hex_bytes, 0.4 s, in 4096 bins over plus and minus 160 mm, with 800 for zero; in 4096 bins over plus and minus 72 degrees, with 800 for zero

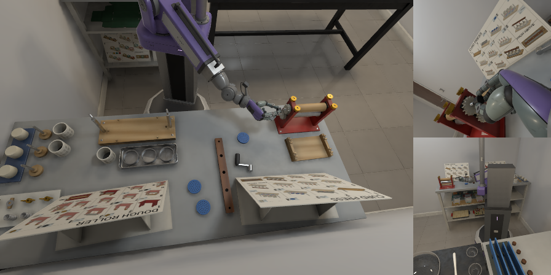R 370 717 496, 99 0 12, 12 9 -99, 11, tips 12 35 121, 23 62 122, 3 59 122, -8 29 64, -17 31 56. Base. Camera 1705, 6 90 43, 100 -7 0

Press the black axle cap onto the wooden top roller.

7F67E188F7EF841803FFF800800800800800800800800800800800800800800800800800800
